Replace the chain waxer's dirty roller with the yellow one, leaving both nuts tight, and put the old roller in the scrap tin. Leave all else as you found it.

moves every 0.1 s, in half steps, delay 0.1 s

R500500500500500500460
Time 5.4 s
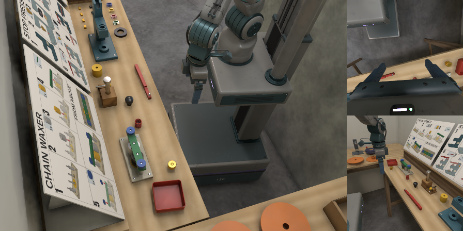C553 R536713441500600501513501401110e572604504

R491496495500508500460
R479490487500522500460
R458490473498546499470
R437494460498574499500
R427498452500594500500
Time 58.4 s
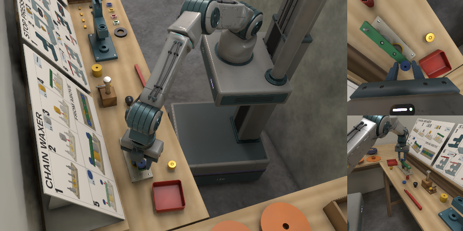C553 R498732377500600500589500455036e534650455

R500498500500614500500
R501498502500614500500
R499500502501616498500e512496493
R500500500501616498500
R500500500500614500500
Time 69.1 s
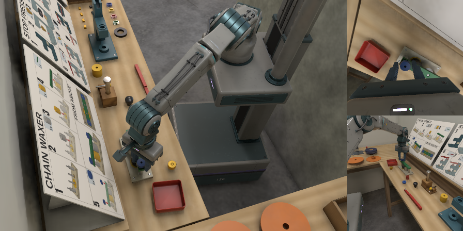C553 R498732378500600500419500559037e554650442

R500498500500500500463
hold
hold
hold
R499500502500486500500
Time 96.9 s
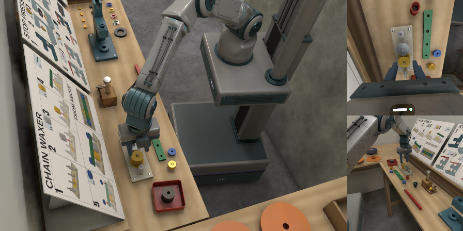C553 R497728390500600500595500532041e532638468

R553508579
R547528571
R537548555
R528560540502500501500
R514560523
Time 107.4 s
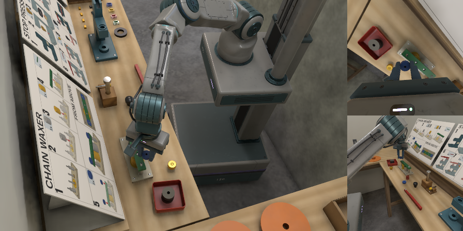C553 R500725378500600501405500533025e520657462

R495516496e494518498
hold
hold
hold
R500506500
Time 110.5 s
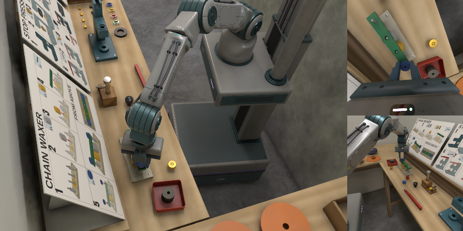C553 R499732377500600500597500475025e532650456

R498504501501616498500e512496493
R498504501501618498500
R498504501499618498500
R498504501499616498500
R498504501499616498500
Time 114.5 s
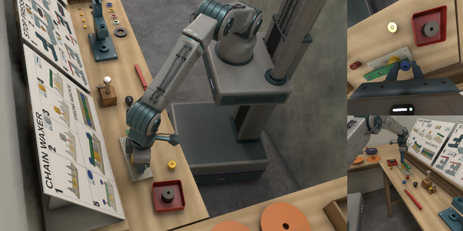C553 R498732377500600500522500403036e542648450

R500500500499386502500
R499500502499386502500
R502498501500384500500
R499498502500384500500
R500500500500386500500
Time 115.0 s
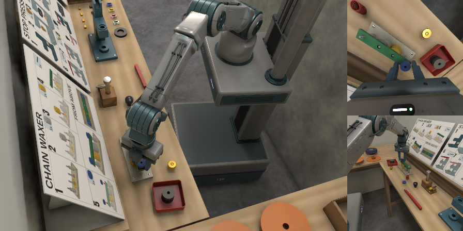C553 R498732377500600500595500470036e537649453

R500498500500386500500
R500500500499386502500
R500500500499384502500
R499500502500384500500
R500500500500386500500
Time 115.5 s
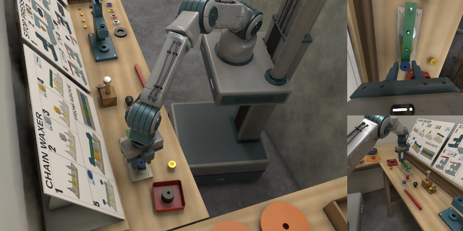C553 R499732377500600500575500566036e532651456

R500498500500386500500
R500498500499386502500
R500500500499384502500
R499500502500384500500
R500498500500386500500
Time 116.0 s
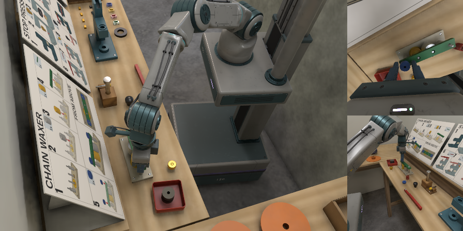C553 R499732377500600500481500598036e527653458

R500500500500386500500
R502500501500392500500
R500500500500414500500
R500500500498436499500
R500500500500448500500
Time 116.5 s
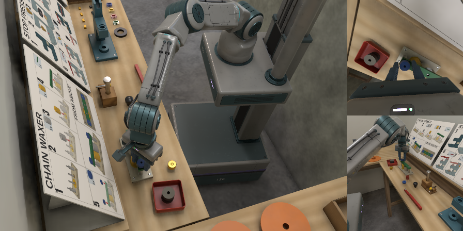C553 R499732377500600500417500555036e524656460

R502500501500450500500e476524511
R499500502500466500500e471530512
R497500503500486500500
R500498500
hold
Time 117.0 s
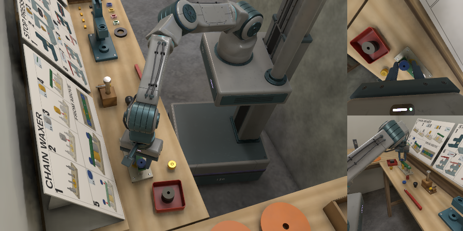C553 R499732377500600500404500528036e520660462

R500502500500500500464
hold
hold
hold
R498500501500504500500
R498500501500538500500
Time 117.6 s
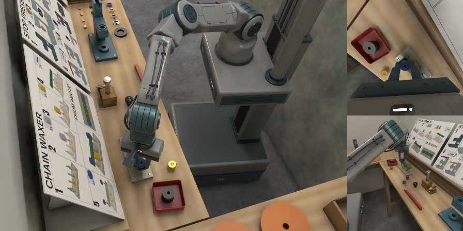C553 R499732377500600500404500528027e520660462

R498500501500582500500
R498500501500608500500
R498500501500616500500
R498500501500616500500
R498500501500616500500
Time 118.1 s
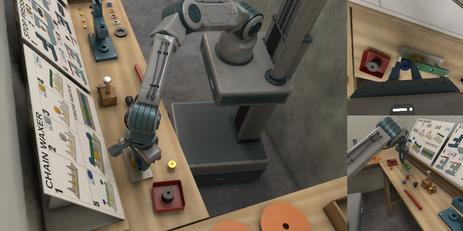C553 R499732377500600500452500588027e523656460

R498500501500618500500e511488497
R498500501500618500500
R498498501500616500500
R498498501500616500500
R498498501500616500500
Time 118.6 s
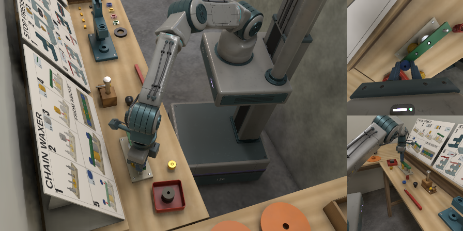C553 R499732377500600500542500591027e526654459

R497498503500616500500
R497498503500616500500
R497498503501616498500
R499498504501616498500
R499498504501618498500
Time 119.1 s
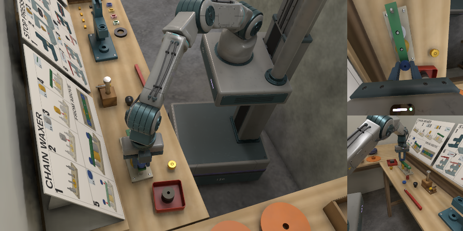C553 R499732377500600500600500500027e532650455

R499498504501618498500
R499498504501616498500
R499498504501616498500
R499498504501616498500
R499498504501616498500
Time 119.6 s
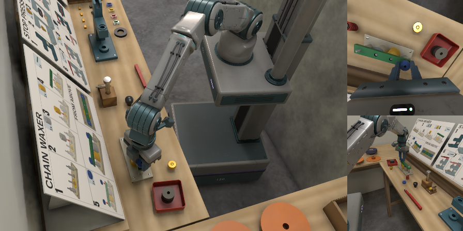C553 R499732377500600500551500414027e538648452

R499498502501616498500
R499498502501616498500
R499498502500616500500e514496494
R499498502500616500500
R499498502500616500500
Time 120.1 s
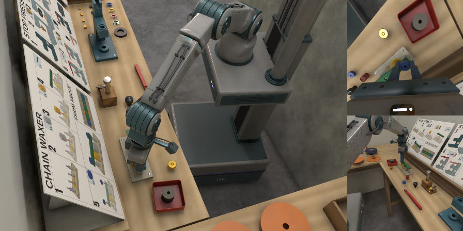C553 R498732377500600500452500412027e542648450

R499498502500616500500
R499500502500614500500
R499500502501614498500
R498500501501614498500
R498500501501592498500
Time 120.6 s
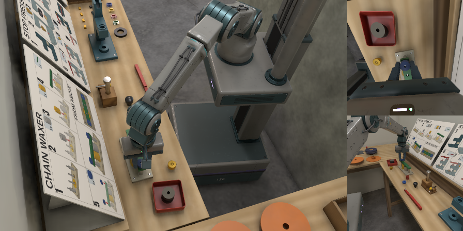C553 R498732377500600500400500497027e548648446

R498500501501564498500
R498500501501546498500
R498500501501542498500
R499500502501542498500e519508485
R499500502501534498500e532514476
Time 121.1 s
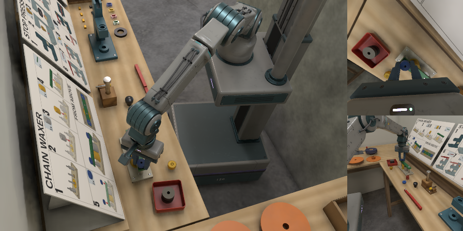C553 R498732377500600500411500545027e550648445

R499500502500518500500
R498500501500506500500
hold
hold
R498500501500498500510
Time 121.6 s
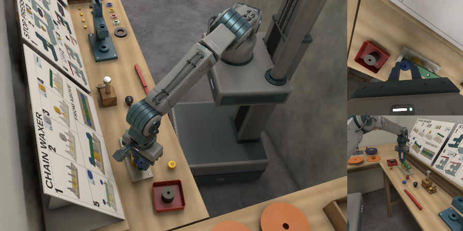C553 R498732377500600500420500559027e554650442

hold
hold
hold
R502500501500480500500
R502500501500436500500
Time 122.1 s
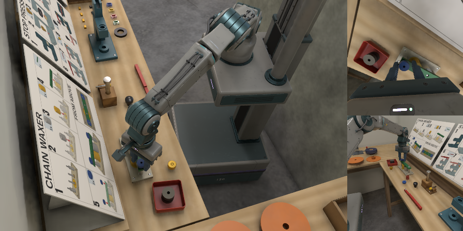C553 R498732378500600500419500558037e554650442

R500498500500400500500
R500498500499386502500
R500500500499386502500
R500500500500386500500
R500498500500386500500
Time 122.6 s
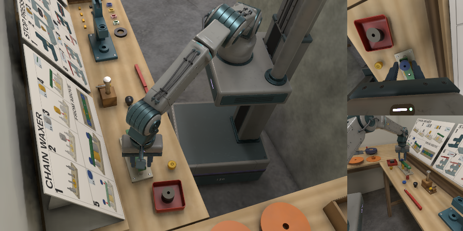C553 R498732378500600500404500472037e549649445

R500498500500384500500
R502498501500384500500
R499500502500386500500
R500500500498386499500
R500500500498386501500
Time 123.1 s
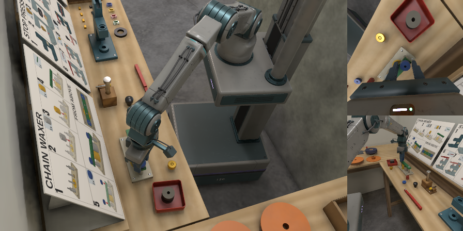C553 R498732377500600500475500403037e544648449

R500500500499384502500
R500500500499384502500
R500500500500386500500
R499500502500386500500
R500500500500386500500
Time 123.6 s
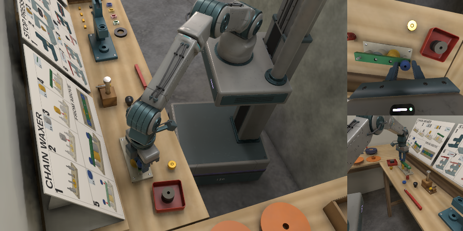C553 R498732377500600500570500429037e539648452

R499500502499384502500
R500500500499384502500
R502498501499386502500
R500498500500386500500
R500500500500386500500
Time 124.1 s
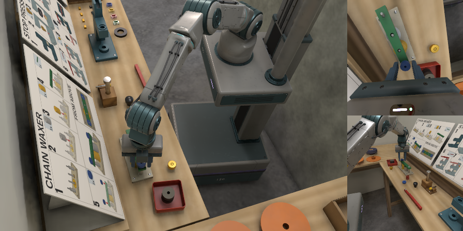C553 R499732377500600500599500514037e534649454

R500500500499386502500
R499500502499384502500
R499498502499384502500
R498500499500386500500
R502500499500386500500
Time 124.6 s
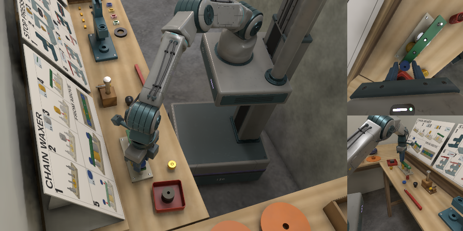C553 R499732377500600500528500596037e529652457

R500502500500386500500
R499500502499384502500
R499500502499384502500
R502500501500396500500
R500500500500420500500
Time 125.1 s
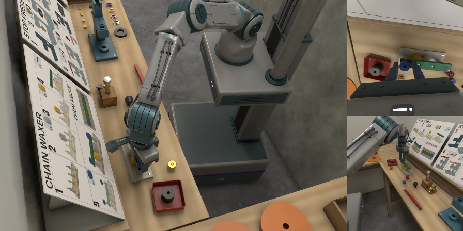C553 R499732377500600500432500574037e524655460

R500500500500440500500
R500500500500448500500
R502500501500452500500e472528510
R499500502500470500500
hold
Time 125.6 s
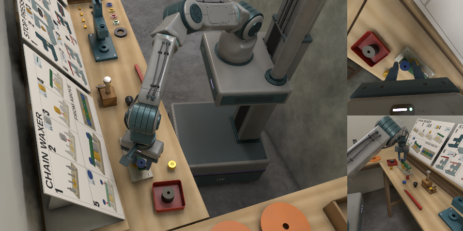C553 R499732377500600500405500530037e520660462

hold
R501500498500500500500
R498500499
hold
R502498501500500500463
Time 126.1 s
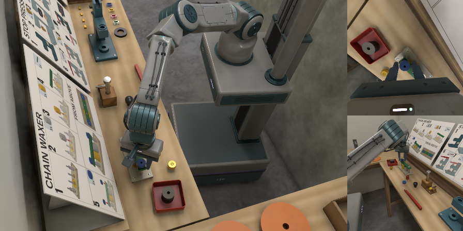C553 R499732377500600500404500528037e520660461

hold
R500500500
hold
R498500501500508500500
R498500501500546500500
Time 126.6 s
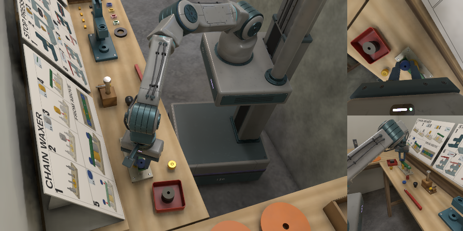C553 R499732377500600500404500529026e520660461

R498500501500588500500
R498500501500612500500e509488499
R498500501500616500500
R498500501500616500500
R498500501500616500500
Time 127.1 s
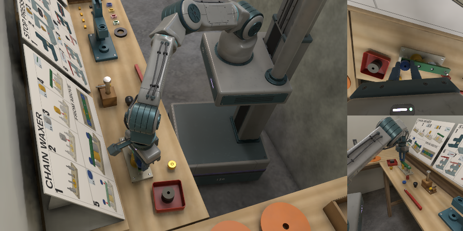C553 R499732377500600500456500590026e523656460

R498500501500616500500
R498500501500616500500
R498500501500616500500
R498500501500616500500
R498500501500618500500
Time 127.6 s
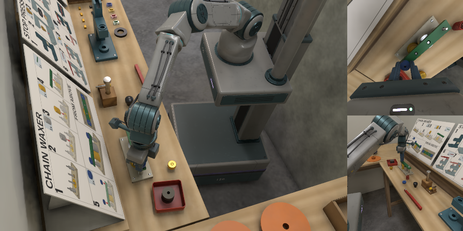C553 R499732377500600500554500584025e527653458

R498500501502618499500
R497500503502616499500e517494493
R497500503500616500500
R498500501500616500500
R498500501501616498500
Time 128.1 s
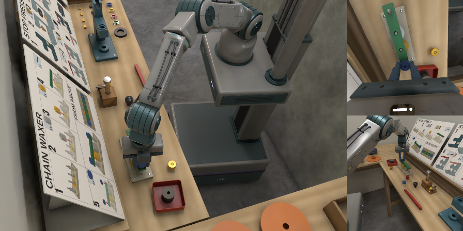C553 R499732377500600500600500506025e531651456

R498500501501616498500
R498500501501616498500
R498500501500616500500
R498500501500616500500
R498500501500616500500
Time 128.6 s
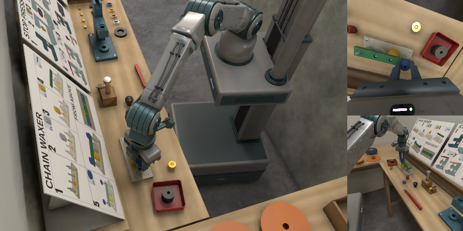C553 R499732377500600500556500417025e537649453

R498500501501616498500
R498500501501616498500
R498500501500616500500
R498500501500616500500
R498500501501616498500
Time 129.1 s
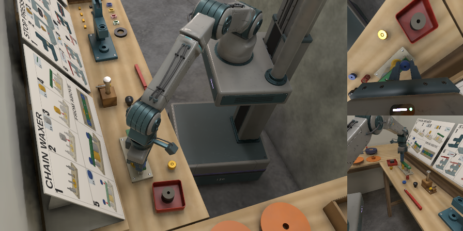C553 R499732377500600500448500414025e543648449

R498500501501616498500
R499500502502616499500
R499500502502616499500
R499500502501610498500e511504491
R498500501501586498500
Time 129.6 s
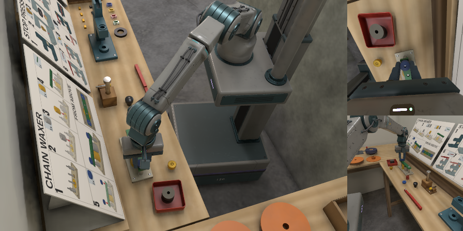C553 R498732377500600500400500501025e548648446

R498500501501560498500
R498500501501546498500
R499500502500542500500
R499502504501542498500e524508482
R499500502500532500500e532510476
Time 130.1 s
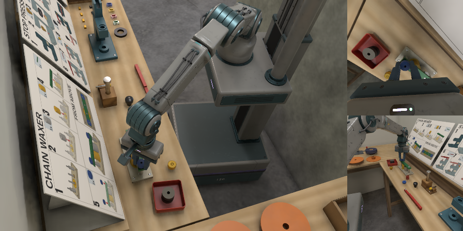C553 R498732377500600500413500550025e551649444

hold
R499500502500504500500
hold
R499500502500500500511
hold
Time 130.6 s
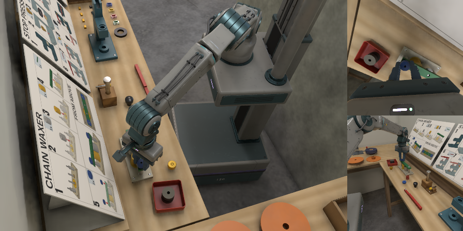C553 R498732377500600500420500559025e554650442

hold
hold
hold
hold
R500500500500498500500
R500500500500472500500
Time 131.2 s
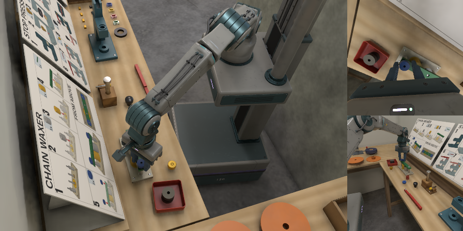C553 R498732378500600500419500559036e554650442

R500500500500430500500
R500498500500402500500
R500498500499392502500
R500500500498390501500
R500500500498390499500
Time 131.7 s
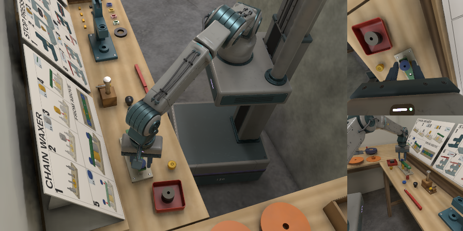C553 R498732377500600500402500482036e550649445

R499498502500392500500
R500498500499392502500
R502498501499390502500
R499500502500390500500
R500502500500392500500
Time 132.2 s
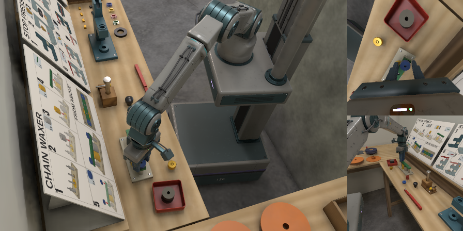C553 R498732377500600500460500408036e545648448

R500500500500392500500
R500500500499392502500
R500500500499392502500
R500500500500390500500
R500500500500390500500
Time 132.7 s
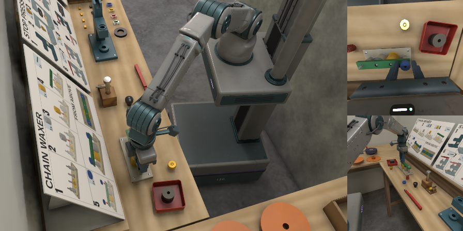C553 R499732377500600500554500416036e540648451

R499500502500392500500
R499498502499392502500
R500498500499390502500
R500500500499390502500
R500500500500392500500
